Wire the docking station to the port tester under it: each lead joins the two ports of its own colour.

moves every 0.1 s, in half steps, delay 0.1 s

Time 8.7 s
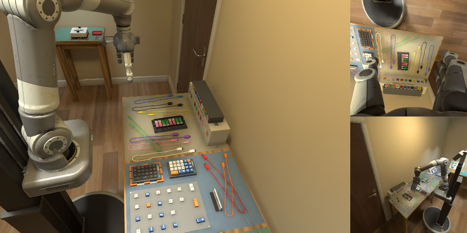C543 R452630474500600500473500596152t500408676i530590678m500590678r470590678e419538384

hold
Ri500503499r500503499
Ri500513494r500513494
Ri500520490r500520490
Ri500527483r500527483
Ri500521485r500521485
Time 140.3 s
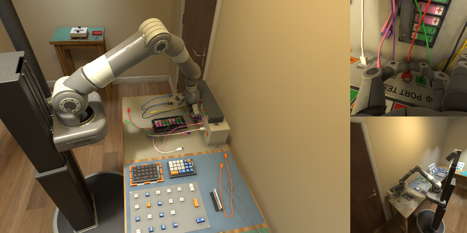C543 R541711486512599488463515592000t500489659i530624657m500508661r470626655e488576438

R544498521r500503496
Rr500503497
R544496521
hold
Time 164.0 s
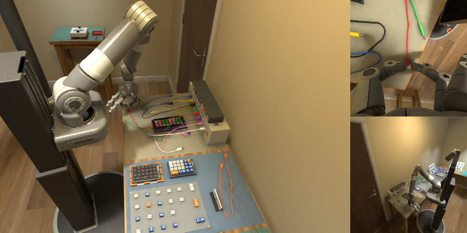C543 R442717501493600497411493455009t500483658i530625657m500515660r470625656e474567453

R500546500
R500526500
hold
hold
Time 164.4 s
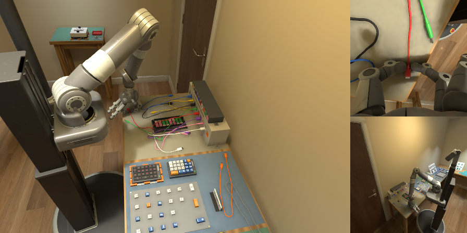C543 R442728501493600497411493455009t500483657i530625657m500515660r470625656e475574460

hold
Rt500504501m500495500
hold
Rm500495500
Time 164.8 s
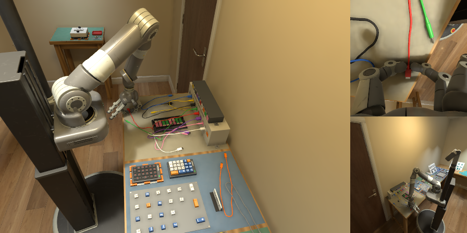C543 R442727501494600497411493455005t500484658i530625657m500513660r470625656e475574460

Rt500504500m500495500
Rt500504500
Rt500504500m500499500
Rt500502499m500494497r500498501
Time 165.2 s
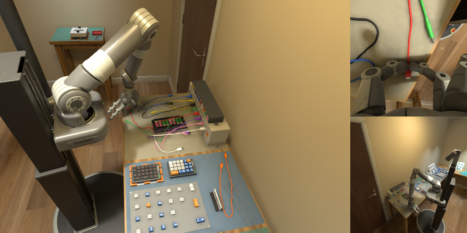C543 R442727501494600497411493455000t500487658i530625657m500509661r470625656e475574460

R497504498t500502498i500498502r500496503
R497498498i500497502r500495504
R498486499i500497502
R501468498i500498502r500497503
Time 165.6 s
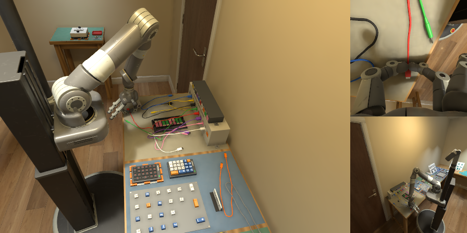C543 R441727501493600497411493455000t500487658i530622660m500508660r470621660e475574460

R501448498i500497503r500498502e503470462
R504430498500504500500e500458448
R509418494499508502500i500499500
R518410483499518502500
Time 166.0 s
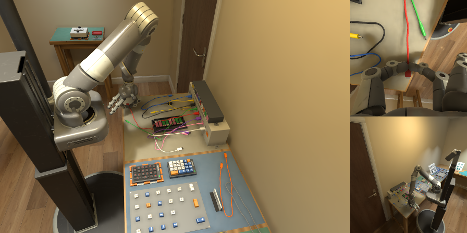C543 R442714501493600497410493457000t500487658i530619662m500508660r470619662e475567452

R533408471500534500500
R543408461499544502500i500499501r500499501
R546410461499546502500
R546412461499546502500
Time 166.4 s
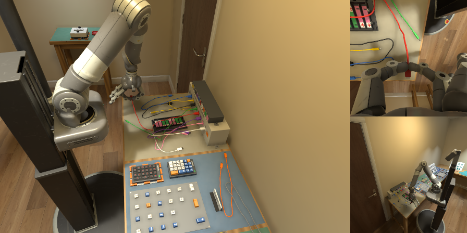C543 R450694494493600499402493482000t500487658i530619661m500508660r470618663e470553433

R543412461497546501500
R543414461497544501500
R542420463499542502500e413452447
R547428466499544502500e399454476
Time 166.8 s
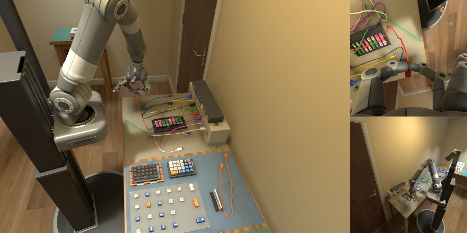C543 R460674486493600502402493516000t500487658i530618663m500508660r470618663e456540414

R568454474497548501500r500500499e438474497
R592482485498552499500
R607500487499552502500
R609508488500552500500r500501500
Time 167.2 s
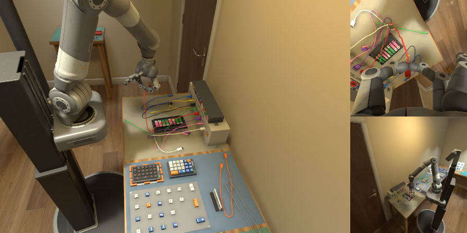C543 R476666481493600504414492551000t500487658i530618663m500508660r470617663e444535411

R604518497498552499500
R599528508498550499500
R595544522499550497500
R590554531499550497500r500501499
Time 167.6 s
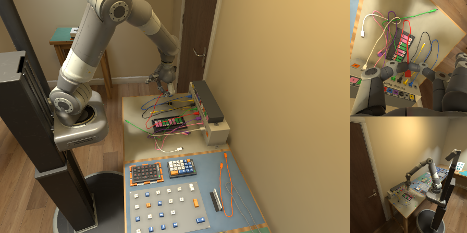C543 R502673483495600505445492583000t500487658i530618663m500508660r470618663e462544414

R587556534501550498500
R585552530501546498500r500501499
R583542515499534497500r500499501
R579530498500520496500
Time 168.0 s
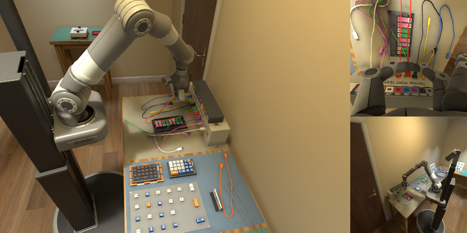C543 R521684489496600506475493597000t500487658i530618663m500508660r470619662e476555422

R571524488r500499501
R559524485r500501499
R541526495r500502498
R525524502
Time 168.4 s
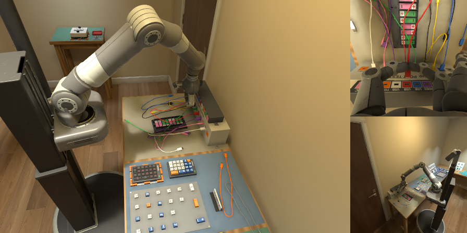C543 R533689487497600507479493597000t500487658i530618663m500508660r470618662e482561422

R511514502r500499500
Rr500498501
hold
hold
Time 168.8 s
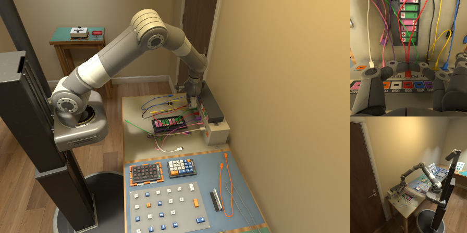C543 R535692487498600507478493597000t500487658i530618663m500508660r470618662e484564423

hold
hold
R503496502496500500500
R511494505489500498500
R515494507488498497500
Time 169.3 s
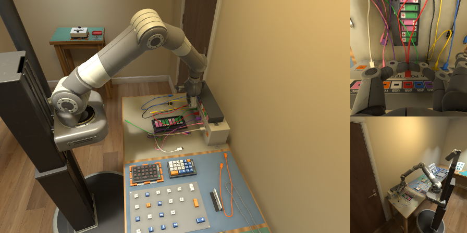C543 R535692487498600506478494597000t500487658i530618663m500508660r470617663e484564423

R514494504488498497500
R512496503492500497500
R511500502494500498500
R511502502
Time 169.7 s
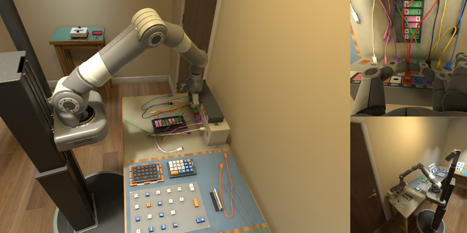C543 R538690488500600498478502597000t500487658i530618663m500508660r470617663e484565429

R508504503
R509504501
R507504500
R504504500
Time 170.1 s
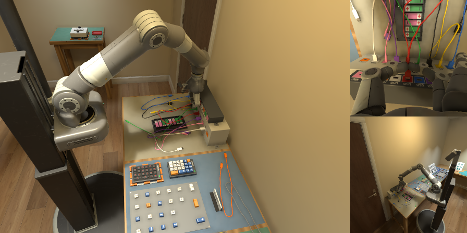C543 R540691488500600496478504597000t500487658i530618663m500508660r470617663e485567431

hold
hold
hold
R506498502499498497500
R509496501
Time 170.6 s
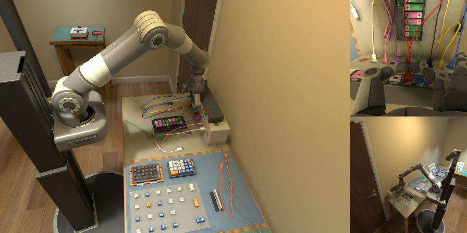C543 R541692489501600496477504597000t500487658i530618663m500508660r470617663e485568431

R508496503500498496500m500495497
R508498503503496492500
R505496503503494492500t500504498i500498501m500493496r500499501
R507496504503494492500
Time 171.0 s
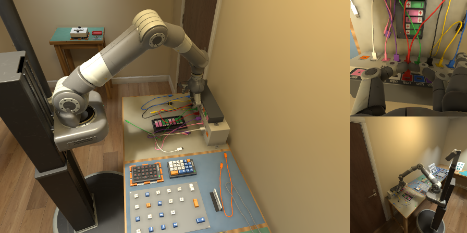C543 R541692489504600496476504597000t500487658i530618663m500508660r470617663e484567431

R512496507503496492500t500505497i500498502m500492495r500498502
R517494506502496494500
R523494508t500506496i500498502m500490494r500497502
R526496507t500507496i500499500
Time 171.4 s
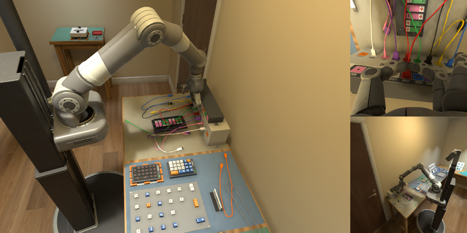C543 R542691489509600498473504596000t500486658i530616664m500508660r470616664e483565431

R526496507
R527496505t500508495i500499500m500488493r500499501
Rt500509495i500497502r500498501
Rm500487492r500498502
R526496504
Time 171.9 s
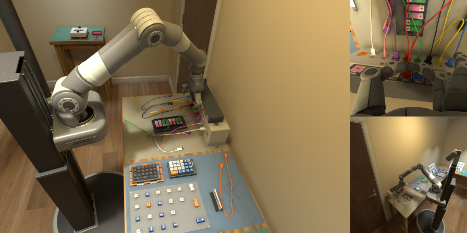C543 R543691490509600498473505596000t500486658i530613666m500508660r470612666e483566431

R517496503501498498500t500506496i500502499m500491494r500502498
R509496501500500500500t500501498i500509494m500500498r500508494
R500492500t500497500i500512491m500506500r500512490
R494484498t500496500i500509492m500507500r500510492
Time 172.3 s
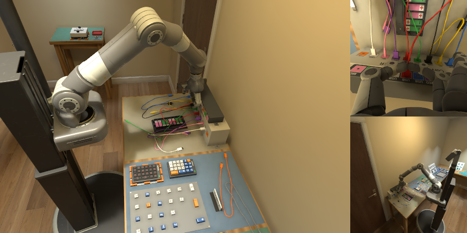C543 R543691490509600498474504596000t500486658i530616664m500508660r470614665e483565431

R478468498m500507501
R465456492m500503500
R454462468499500502500i500503497m500501500e468458468
R452478441i500503497
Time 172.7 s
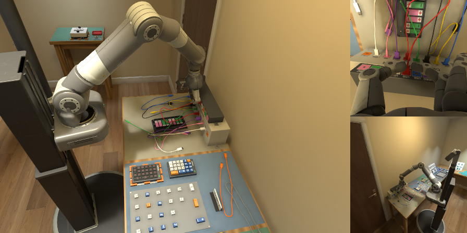C543 R539684489509600498473504596009t500483658i530620661m500515660r470624657e479559429

R478488415501498503500i500503497
R509492399501498506500i500503497
R528498392i500503497
R532502393501498503500i500506494
